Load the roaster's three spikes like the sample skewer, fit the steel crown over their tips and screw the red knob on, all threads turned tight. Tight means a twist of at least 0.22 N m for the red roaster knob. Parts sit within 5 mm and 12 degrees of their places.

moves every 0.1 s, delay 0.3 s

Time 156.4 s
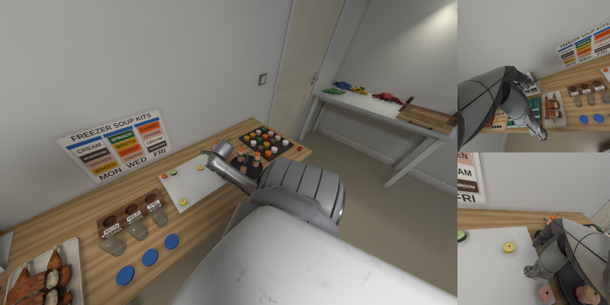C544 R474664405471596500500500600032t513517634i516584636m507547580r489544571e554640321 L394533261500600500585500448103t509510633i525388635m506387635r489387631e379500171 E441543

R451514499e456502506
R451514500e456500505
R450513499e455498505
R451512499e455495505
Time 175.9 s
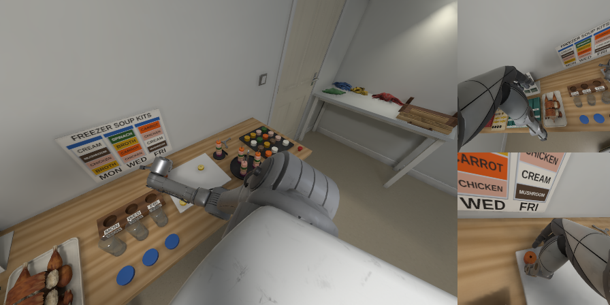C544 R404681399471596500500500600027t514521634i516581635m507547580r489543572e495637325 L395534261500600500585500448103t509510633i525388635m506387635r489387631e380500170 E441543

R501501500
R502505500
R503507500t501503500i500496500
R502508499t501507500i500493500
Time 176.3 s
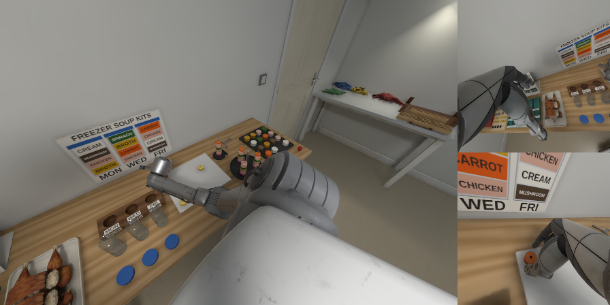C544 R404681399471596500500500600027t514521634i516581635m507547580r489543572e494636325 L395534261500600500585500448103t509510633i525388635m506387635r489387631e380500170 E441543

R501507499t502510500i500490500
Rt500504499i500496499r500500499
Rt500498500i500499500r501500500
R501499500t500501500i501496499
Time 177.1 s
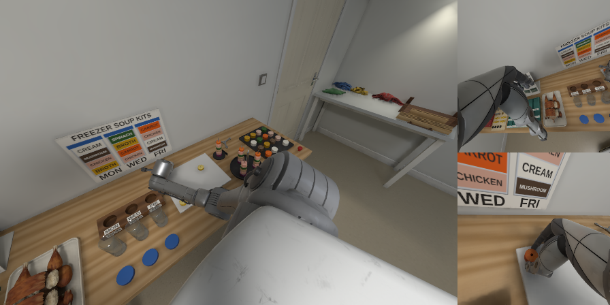C544 R405686399470596500500500600017t515527634i517572635m507547580r490543571e494637325 L395534261500600500585500448103t509510633i525388635m506387635r489387631e380500171 E441543

Rt500510498m500500497r500500497
R502499500t500510498m500500497r500500497
Rt500510498m500500497r500501497
Rt500510498m500500497r500501497
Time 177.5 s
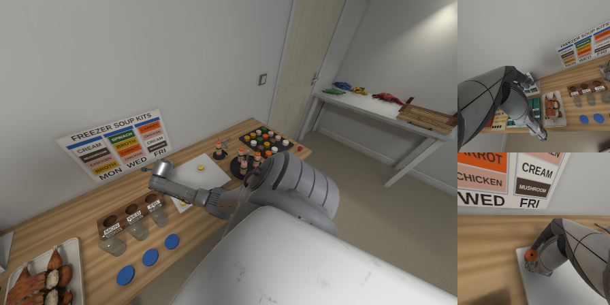C544 R405686399470596500500500600015t515528634i516571635m507548575r489543567e494637325 L395534261500600500585500448103t509510633i525388635m506387635r489387631e380500170 E441543

Rt500510498m500500497r500501497
Rt500510498m500500497r500501497
R501498500t500510498m500500497
R502493500t500510498m500501498r500501498
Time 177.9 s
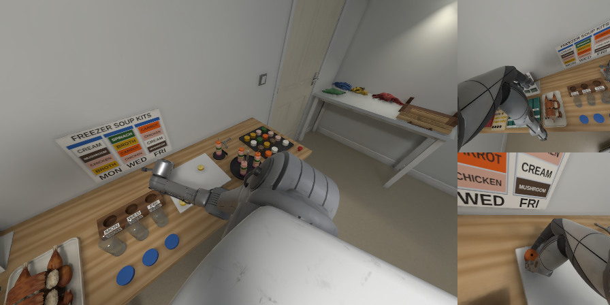C544 R405686399470596500500500600015t515528634i516571635m507548572r489544564e494637325 L395534261500600500585500448103t509510633i525388635m506387635r489387631e380500170 E441543

R506486500t500510498r500502499
R518478500t500510498
R531473501t500510497
R542473501t500510497
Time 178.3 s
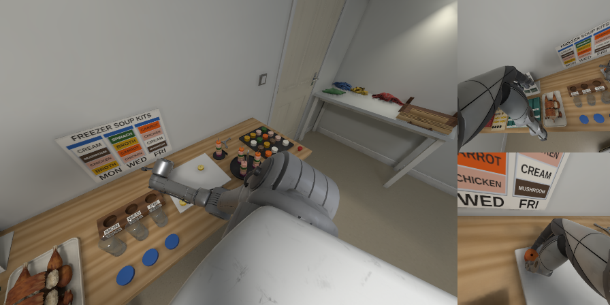C544 R405684399470596500500500600015t515528634i516571635m507548568r489546561e495637325 L395534261500600500585500448103t509510633i525388635m506387635r489387631e380500170 E441543

R547475502t500510498e536507504
R550477502t500510498
R550479502t500510498
R550480503500499499500t500510498
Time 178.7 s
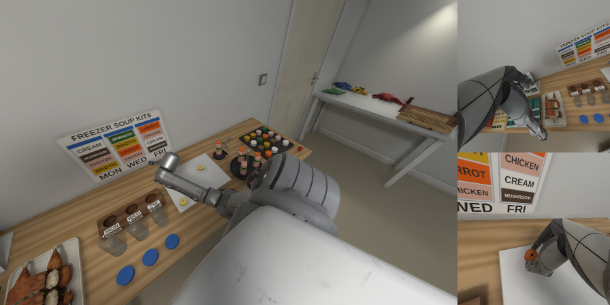C544 R419673400470595500500500600015t515528634i516571635m507548568r489547560e505640325 L395534261500600500585500448103t509510633i525388635m506387635r489387631e380500170 E441543

R550481503t500510498
R551482502t500510498
R552483502t500510498e539498501
R552483502t499510498e540496501
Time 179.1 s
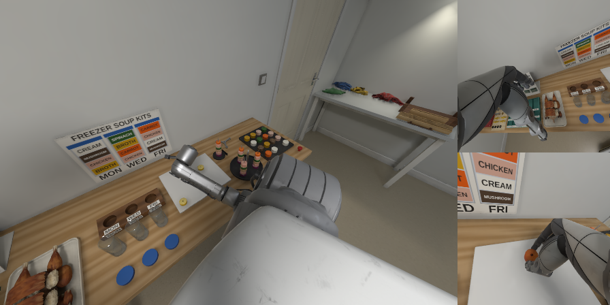C544 R440664401471596501500499600015t515528634i516571635m507549568r489547560e521642325 L395534261500600500585500448103t509510633i525388635m506387635r489387631e380500170 E441543

R552484502t499510498e538495500
R552485502t499510498e538495498
R551485502t499510497e538493497
R551485502t499510497
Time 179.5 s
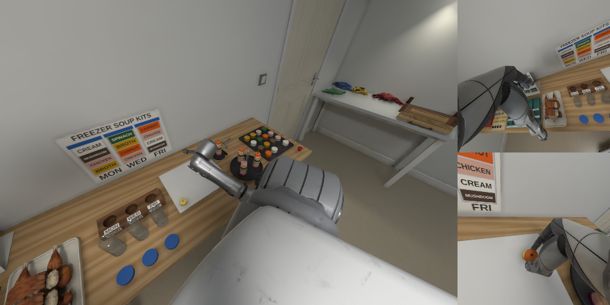C544 R462657402471596501500499600015t515528634i516571635m507549568r489547560e539642324 L394534261500600500585500448103t509510633i525388635m506387635r489387631e379500170 E441543

R552486502t499510497
R552488502t499510498
R552489502t499510498
R552490502t499510498
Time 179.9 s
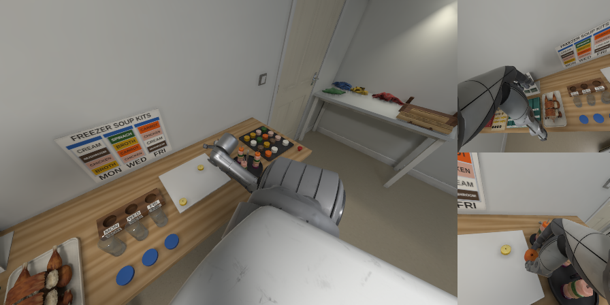C544 R484651403471596500499499600015t515528634i516571635m507549568r489547560e556639321 L394533261500600500585500448103t509510633i525388635m506387635r489387631e379500171 E441543

R552491502t499510498
R550493502t499510498
R545496501t499510498
R534498500t499510498
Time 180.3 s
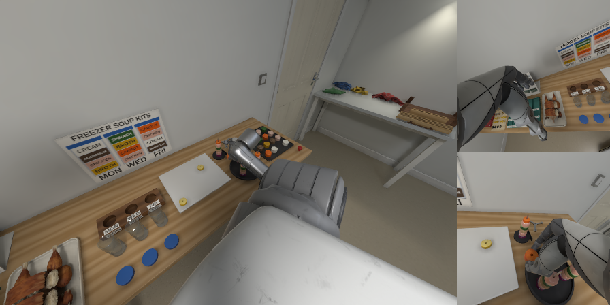C544 R506647404471596500499500600015t515528634i516571635m507549568r489547560e572634316 L394533261500600500585500448103t509510633i525388635m506387635r489387631e379500171 E441543

R521500500t499510498
R510500500t498510497
Rt498510497
Rt498510497
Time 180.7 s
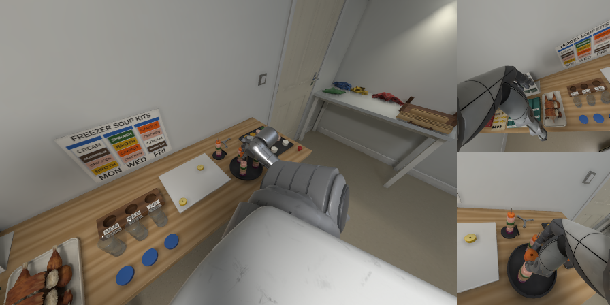C544 R523646404471596500499500600015t515528634i516571635m507549568r489547560e583629310 L394533261500600500585500448103t509510633i525388635m506387635r489387631e379501171 E441543

Rt498510498
Rt498510498
Rt498510498
R500499498t498510498
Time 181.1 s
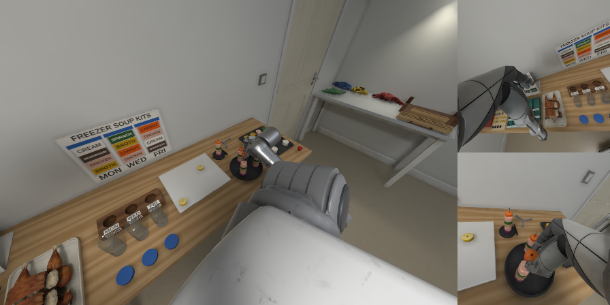C544 R524646405471596500499500600015t515528633i516571635m507549568r489547560e585628309 L394533261500600500585500448103t509510633i525388635m506387635r489387631e379501171 E441543

Rt498510498
R500498498t498510498
R500498498t498510497
Rt498510497
Rt498510497
R501500498t498510498
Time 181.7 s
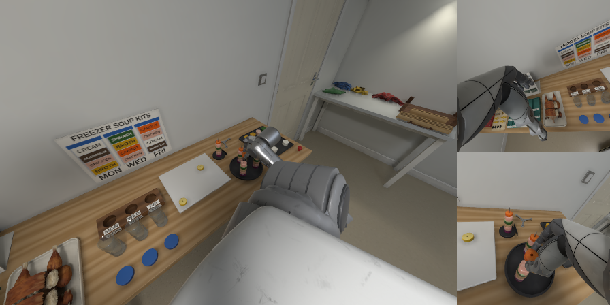C544 R524646404471596500499500600015t515528634i516571635m507549568r489547560e585628309 L394533261500600500585500448103t509510633i525388635m506387635r489387631e379501171 E441543

R501503497t498510498
R501505497t497510498
R500506498t497510498
R500508499t497510498
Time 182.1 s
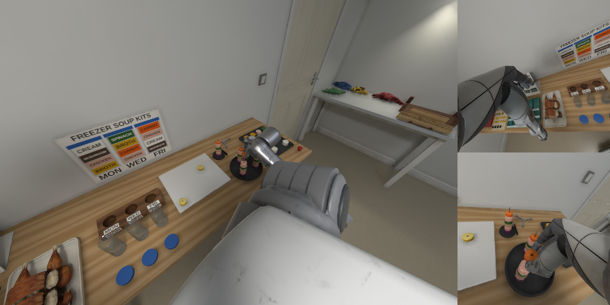C544 R524646404471596500499500600015t515528634i516571635m507549568r489547560e585628309 L394533261500600500585500448103t509510633i525388635m506387635r489387631e379501171 E441543

R500509499t497511497i502491498
R501513498t497511497
R501518498t497511497
R500519499t498505499i500495499
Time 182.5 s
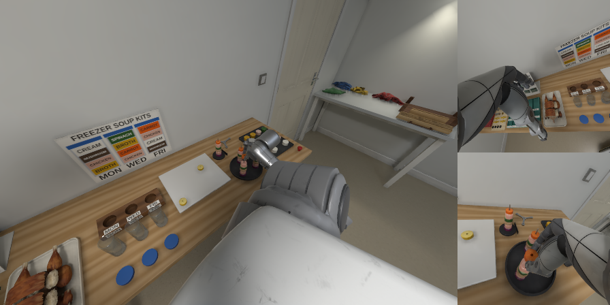C544 R524650404471596500499500600016t515528634i516570635m507549568r489547560e584629307 L394533261500600500585500448103t509510633i525388635m506387635r489387631e379501171 E441543

R500514499t500499500i499499500
R501508499500500500500i499500500
Rt500499500
Rt500499500i501501500
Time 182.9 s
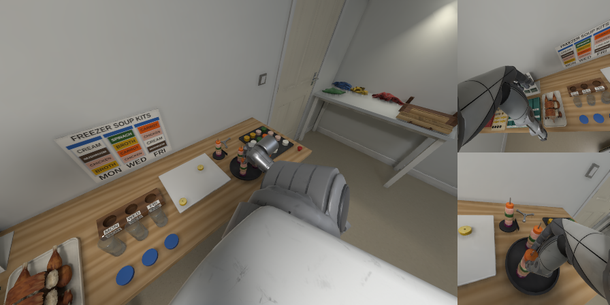C544 R524657404471596500499500600016t515528634i517571635m507549568r489547560e582631304 L394533261500600500585500448103t509510633i525388635m506387635r489387631e379501171 E441543

Rt500499500
Rt499497500i500503499
Rt500498500
Ri500503500m500499503r500499503
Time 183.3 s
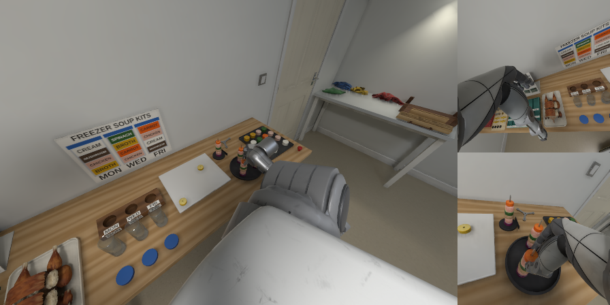C544 R524659404471596500499500600018t515526634i516573635m507549568r489547560e582632304 L394533261500600500585500448103t509510633i525388635m506387635r489387631e379501171 E441543

R500495499i500502501m500499507r500497507
R500489498i500502501m499498508r500497507
R500477498m499499508r500498507
R500463499i500501500e510487516
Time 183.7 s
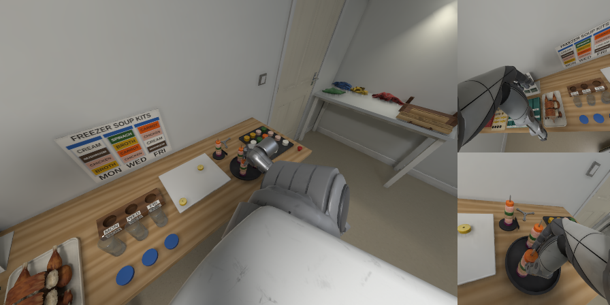C544 R524659404471596500499500600021t514524634i516576635m507548570r489546562e582632304 L394533261500600500585500448103t509510633i525388635m506387635r489387631e379501171 E441543

R500453502r500500503
R498450506m500501502
R494458515r500500501
R489471527
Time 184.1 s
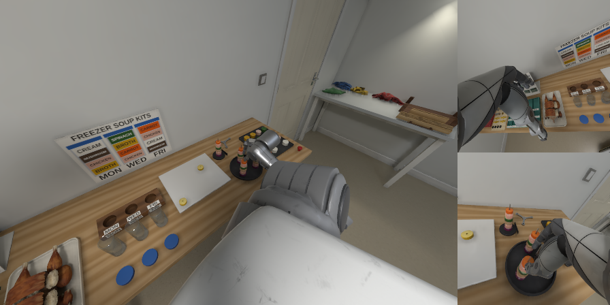C544 R524647404471596500500500600022t514524634i516578635m507546579r489544570e584629307 L394533261500600500585500448103t509510633i525388635m506387635r489387631e379501171 E441543

R488483530
R491492523
R495497512
hold
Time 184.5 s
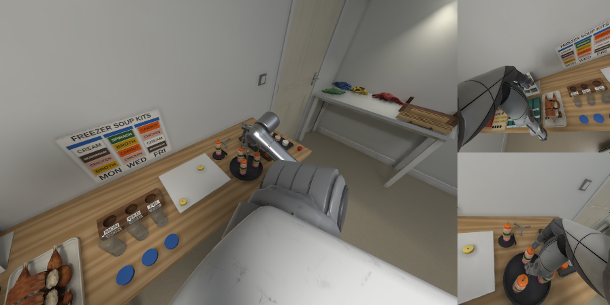C544 R521632413471596500499500600022t514524634i516578635m507547580r489544571e585623321 L394534261500600500585500448103t509510633i525388635m506387635r489387631e379501171 E441543

R501498498
hold
hold
B499498500
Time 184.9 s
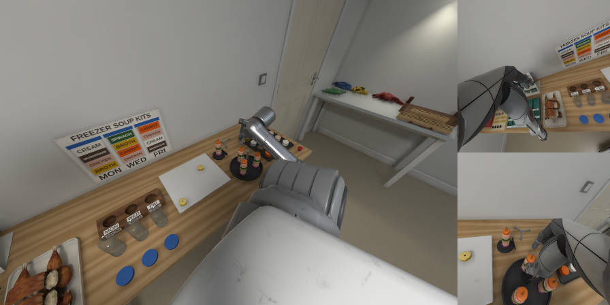C544 R519631418471596500499500600022t514524634i516578635m507547580r489544571e582621328 L394534261500600500585500448103t509510633i525388635m506387635r489387631e379501170 E441543

B497492500
B494484500
B490475501
B487467501
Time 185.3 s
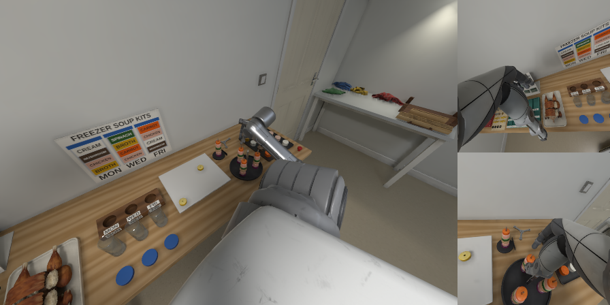C543 R519631418471596500499500600022t514524634i516578635m507547580r489544571e582621328 L394534261500600500585500448103t509510633i525388635m506387635r489387631e379501171 E441543

B484460500
R503501502 B482454500
B480448501
B478443501
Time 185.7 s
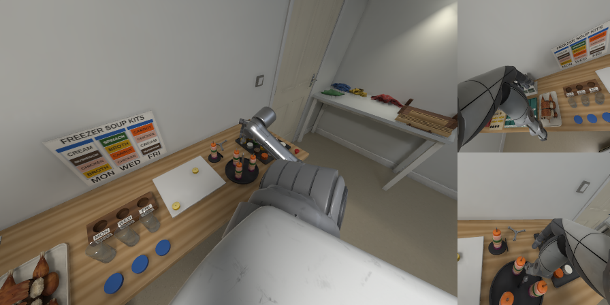C543 R520631418471596500499500600022t514524634i516578635m507547580r489544571e581621327 L395534261500600500585500448103t509510633i525388635m506387635r489387631e378501170 E441543

B477440500
B476438500
B476437501
B475437501
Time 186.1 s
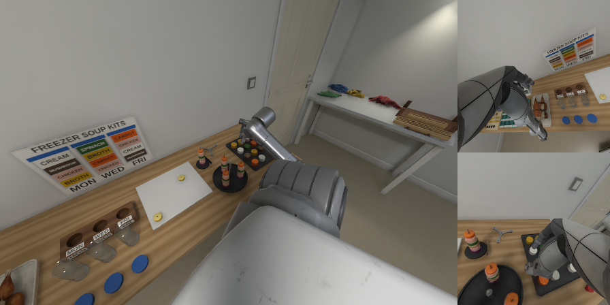C543 R519631418471596500499500600022t514524634i516578635m507547580r489544571e580621326 L394534261500600500585500448103t509510633i525388635m506387635r489387631e377501169 E441543

B476439501
B477441501
B479445501
B481451500
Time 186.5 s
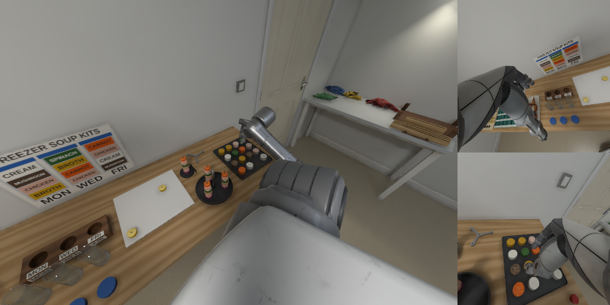C544 R519631418471596500499500600022t514524634i516578635m507547580r489544571e579621325 L394533261500600500585500448103t509510633i525388635m506387635r489387631e376501168 E441543

B483457500
B486463500
B489470501
B492479500
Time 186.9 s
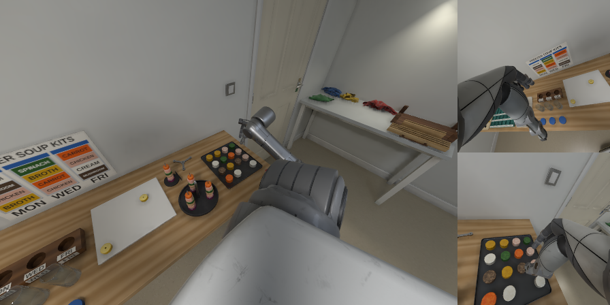C544 R518631417471596500499500600022t514524634i516578635m507547580r489544571e579621325 L394533261500600500585500448103t509510633i525388635m506387635r489387631e376501168 E441543

B495488500
hold
hold
hold
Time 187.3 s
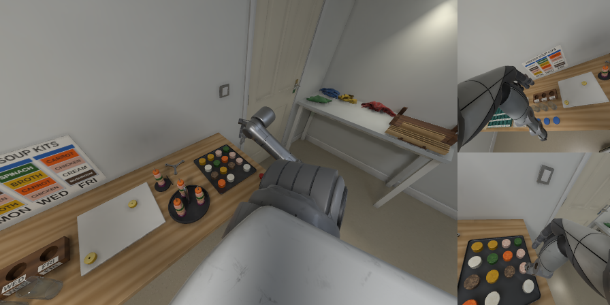C544 R518631417471596500499500600022t514524634i516578635m507547580r489544571e580621326 L393533261500600500585500448103t509510633i525388635m506387635r489387631e377501168 E441543

hold
hold
hold
hold
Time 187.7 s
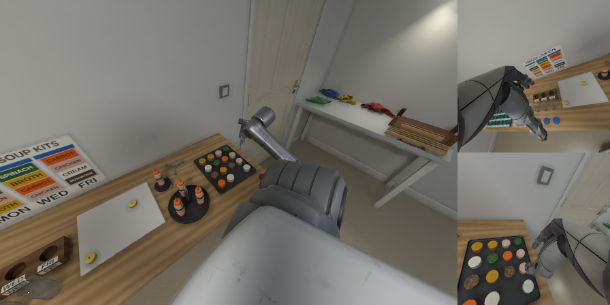C543 R519631418471596500499500600022t514524634i516578635m507547580r489544571e583621328 L394534261500600500585500448103t509510633i525388635m506387635r489387631e380501170 E441543

hold
hold
E504500
R501499499 E524501
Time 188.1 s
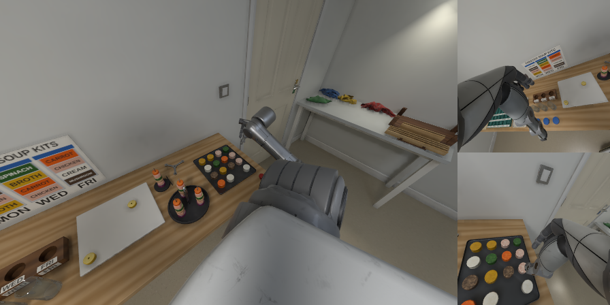C544 R519631418471596500499500600022t514524634i516578635m507547580r489544571e582621327 L394533261500600500585500448103t509510633i525388635m506387635r489387631e379500170 E441543

L502499499 E554503
E584504
E599505
E593504
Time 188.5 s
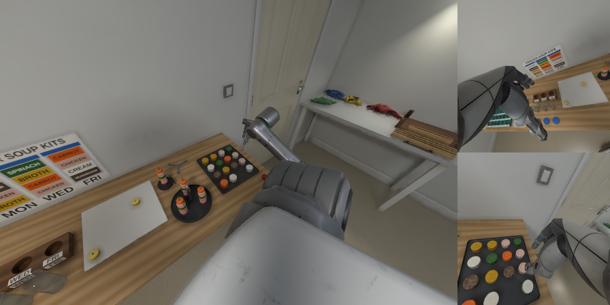C544 R528631417471596501504500600022t514524634i516578635m507547580r489544571e587621324 L396534266500600500583500444103t509510633i525388635m506387635r489387631e376501177 E444543

E566503
hold
hold
hold
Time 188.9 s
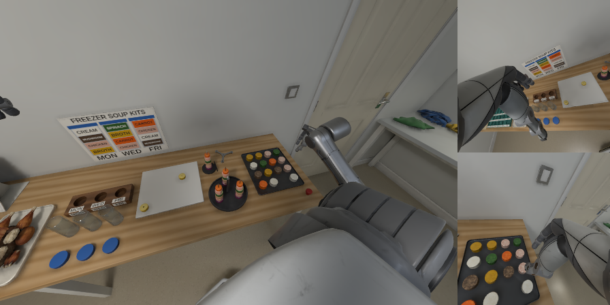C545 R596631392474596512542500591022t514524634i516578635m507547580r489544571e615621284 L417533303500600500555500416103t509510633i525388635m506387635r489387631e364500227 E466544

hold
hold
hold
hold
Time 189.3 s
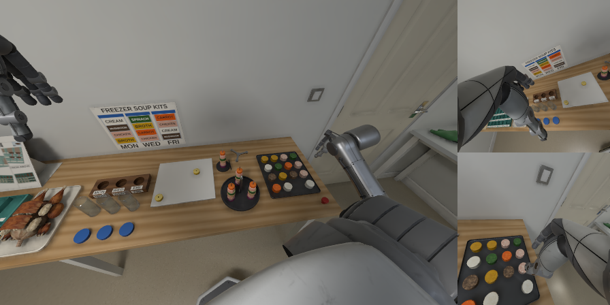C545 R609631384475596514549500587022t514524634i516578635m507547580r489544571e619620274 L423533310500600500548500412103t509510633i525388635m506387635r489387631e365500239 E471544

Rt500498501i500503501
Rt498490502i499512502
Rt496478502i499524501
Rt495471499i500525499
Rt497476497i501521497
hold
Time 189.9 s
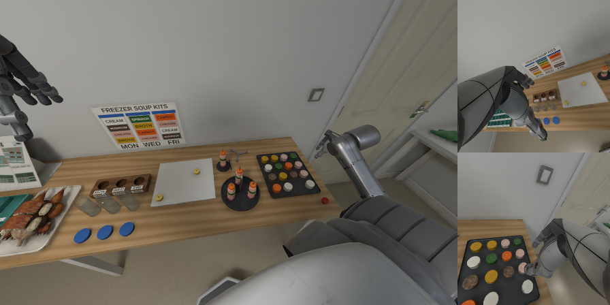C545 R609631384475596514549500587032t513518635i516586637m507547580r489544571e619620274 L423533310500600500548500412103t509510633i525388635m506387635r489387631e365500239 E471544

hold
hold
R497497500t501503500i500499500
R492496503t501506501i500496501
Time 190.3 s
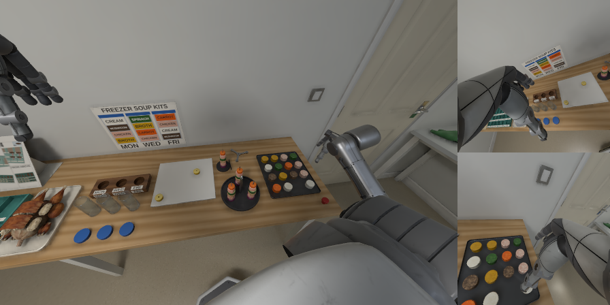C545 R609631384475596514549500587072t509491633i517611635m507547580r489544571e619620274 L423533310500600500548500412103t509510633i525388635m506387635r489387631e365500239 E471544

R482502510500498499500t502509501i500493501
R473511517500495499500t502510500i500491500
R465519522499492498500t502511500i500490500
R462523525499490498500t502510497i500490498
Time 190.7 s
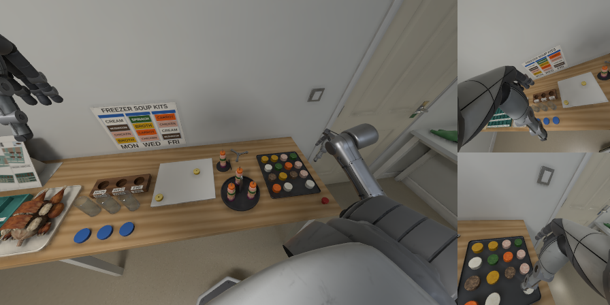C545 R607630385475596514549500587067t509494634i517609635m507547580r489544571e618621275 L423533310500600500548500412103t509510633i525388635m506387635r489387631e364500239 E471544

R461525526499489498500t502510494i499490495
R461525525500488498500t503510491i500489492
R461525524500488497500t503510491i500490490
R461526524500488497500t502510494i500490493
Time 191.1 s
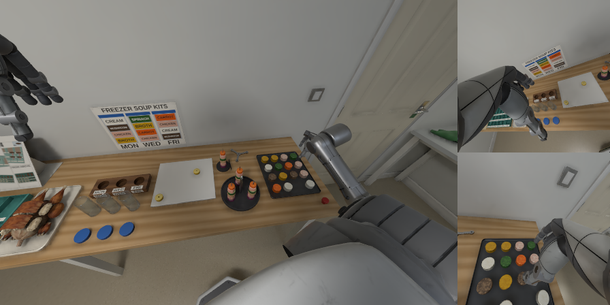C545 R592639395476597509538500593047t512508632i517595635m507547580r489544571e614623284 L423533310500600500548500412103t509510633i525388635m506387635r489387631e365500239 E471544

R461526525500488498500t502509497i501490496
R461526525500489498500i501490499
R461526525501489497500t501504500i501495500
R461526525501488497500i500495500
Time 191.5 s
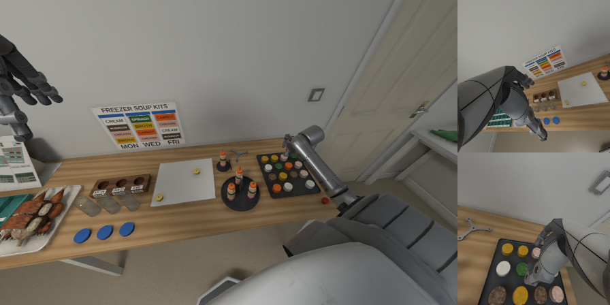C545 R576651406479598504521501598027t515521623i516581624m507547580r489544571e607625296 L423533310500600500548500412103t509510633i525388635m506387635r489387631e365500239 E471544

R461525524501488498500t500503500i500496500
R461525524501489498500t500503500
R460525525501489498500t501505500
R460524525501488497500t500502499i500497499
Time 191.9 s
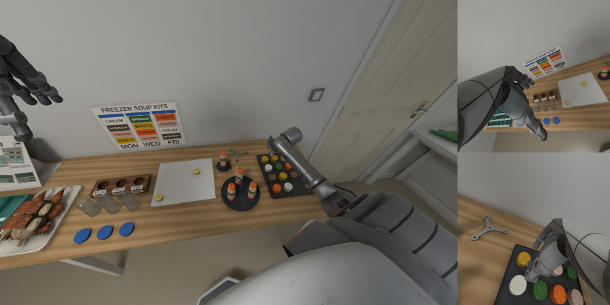C545 R560663418483598500503501600018t516526622i517573624m507547580r489544571e597626307 L423533309500600500548500412103t509510633i525388635m506387635r489387631e365500238 E471544

R459523525501488497500t500505499i501494498m500500498r500500498
R460522525501489498500t500501500i500499500m500500501r500499500
R460520525502490498500t500503500i500498500m500500499r500500499
R464517523502491498500t500499501i500503501m500500501r500500501
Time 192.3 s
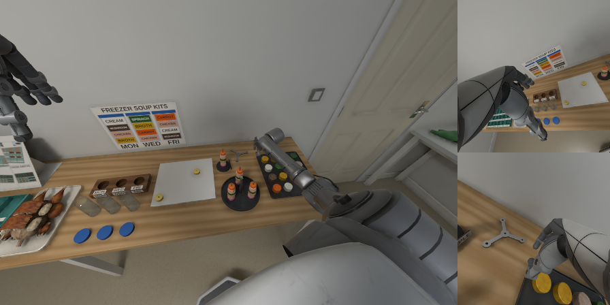C545 R543674429487599497486501599013t516530622i518570623m507547580r489544571e584625320 L423533309500600500548500412103t509510633i525388635m506387635r489387631e365500238 E471544

R473510516
R483504509501498500500m500500501
R492501503
hold
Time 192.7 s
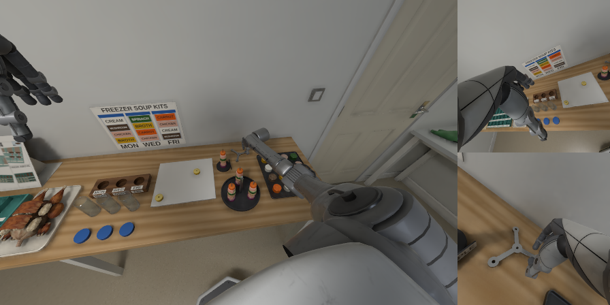C545 R528683440490599496472501596010t517532622i518569623m507547579r489543571e567620333 L423533309500600500548500412103t509510633i525388635m506387635r489387631e365500238 E471544

hold
hold
R499503497
R498507496
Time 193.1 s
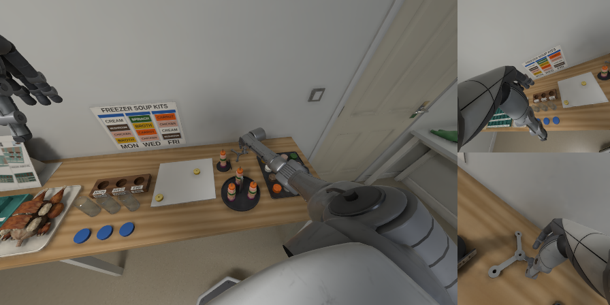C545 R525684442490599497471500596012t516531622i518570624m507547580r489543571e562618336 L423533309500600500548500412103t509510633i525388635m506387635r489387631e365500238 E471544

R499513496
R499516496
R499513497
R500508498
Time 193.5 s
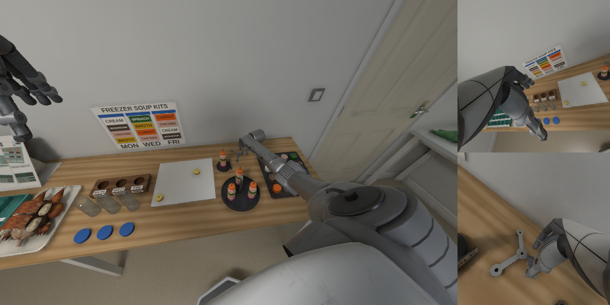C545 R525686441490599497471500596012t516531622i518570624m507547580r489543571e561618336 L423533309500600500548500412103t509510633i525388635m506387635r489387631e365500238 E471544

hold
hold
Ri499500501
hold
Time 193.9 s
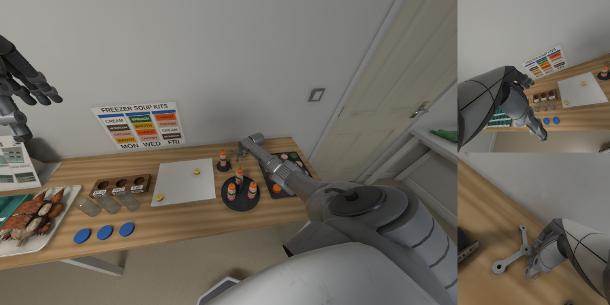C545 R524692441490599497471500596012t516531622i518570623m507547580r489543571e558619336 L423533309500600500548500412103t509510633i525388635m506387635r489387631e365500238 E471544

Rt500502500i499499501
Rt501505500i500496500
Ri501495500
R501501497t501505500
Rt501505500i501496500
Rt501505500i500496501
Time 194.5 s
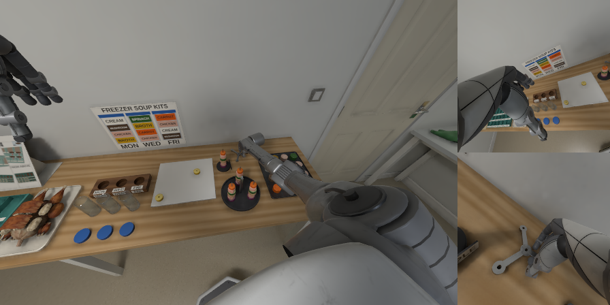C545 R524691441490599497471499596008t517534622i518568624m507547580r489543571e558618336 L423533309500600500548500412103t509510633i525388635m506387635r489387631e365500238 E471544

Rt500500499i500496501
Rt500501500i499500500
Rt500505498i500496498m500500499r500500499
Rt501510497i501493496m500500496r500500497
